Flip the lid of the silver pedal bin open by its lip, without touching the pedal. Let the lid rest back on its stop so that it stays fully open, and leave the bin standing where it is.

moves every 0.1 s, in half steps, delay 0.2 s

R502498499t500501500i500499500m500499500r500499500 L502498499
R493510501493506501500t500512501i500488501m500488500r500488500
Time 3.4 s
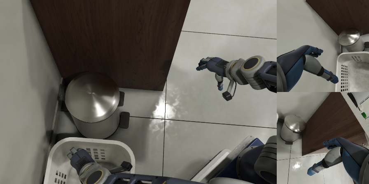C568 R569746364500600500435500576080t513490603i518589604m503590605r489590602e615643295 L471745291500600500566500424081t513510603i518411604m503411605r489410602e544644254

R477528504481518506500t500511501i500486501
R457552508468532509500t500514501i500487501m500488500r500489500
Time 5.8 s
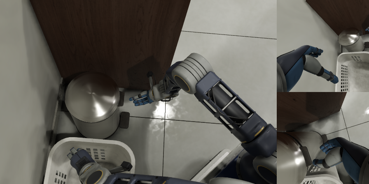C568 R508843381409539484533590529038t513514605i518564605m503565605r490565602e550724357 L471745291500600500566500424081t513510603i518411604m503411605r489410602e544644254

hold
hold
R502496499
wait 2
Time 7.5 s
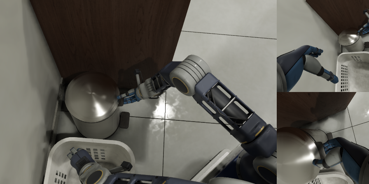C568 R494837382409539484534590529039t513514605i518566605m503565605r490565602e548719355 L471745291500600500566500424081t513510603i518411604m503411605r489410602e544644254

R477396501501498502500i500498500
R469394501i500497500
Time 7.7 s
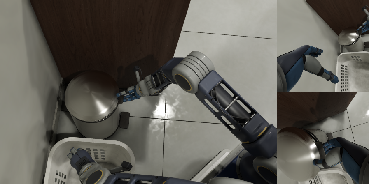C568 R493828382410540484534589530039t513514605i518566605m503565605r490565602e550711354 L471745291500600500566500425081t513510603i518411604m503411605r489410602e544644254

R460398503501498504500
R450402503501496507500e498448467
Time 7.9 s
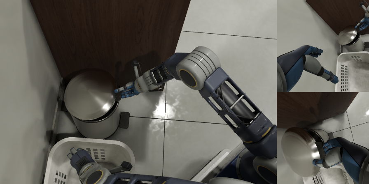C568 R490817382410539483533589531039t513514605i518567605m503565605r490565602e552702352 L471745291500600500566500424081t513510603i518411604m503411605r489410602e544644254

R442406503502496509500i500496500
R433412502504498510500
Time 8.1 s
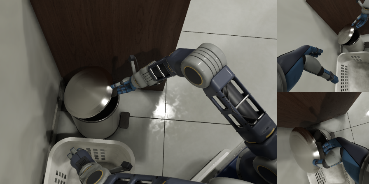C568 R485807383409538483531590531039t513514605i518566606m503565605r490565602e552696349 L471745291500600500566500424081t513510603i518411604m503411605r489410602e544644254

R427420505502498511500
R420428506502498514500
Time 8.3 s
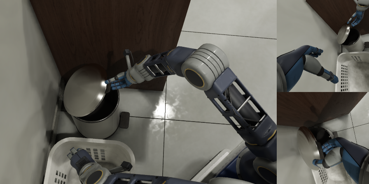C568 R479797383408535482528590532039t513514605i518565606m503565605r490565602e551693345 L471745291500600500566500424081t513510603i518411604m503411605r489410602e544644254

R415434505503498516500i500497499
R409444505503498519500
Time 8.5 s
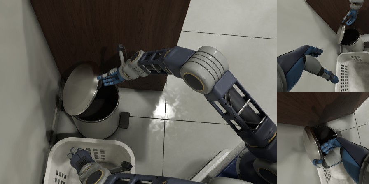C568 R471789384407531481524591533038t513514605i517564606m503565605r490565602e549692342 L471745291500600500566500424081t513510603i518411604m503411605r489410602e544644254

R405452506501498520500
R400464507503498521500i500499500
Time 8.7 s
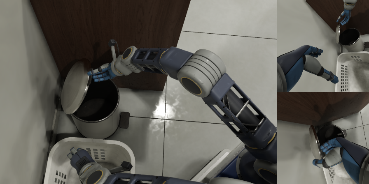C568 R461782385405526481518592534038t513514605i517563605m503565605r490565602e546694341 L471745291500600500566500424081t513510603i518411604m503411605r489410602e544644254

R402470508503498521500
R413480506503498521500i501501500
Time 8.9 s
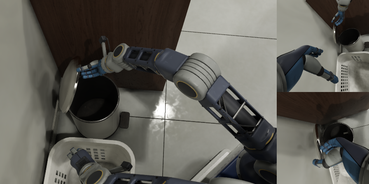C568 R451777385404519480511593535037t513514605i517562605m503565605r490565602e543700340 L471745291500600500566500424081t513510603i518411604m503411605r489410602e544644254

R427486505503500519500
R447492503502500514500i500502500
